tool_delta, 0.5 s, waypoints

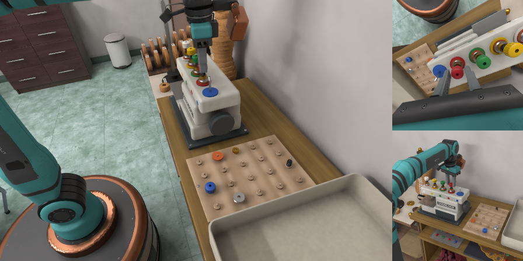R -7 303 606, 0 100 -1, -9 1 100, 34. Camera 530, -5 67 74, 100 8 0

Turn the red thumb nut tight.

R499500500500500409500
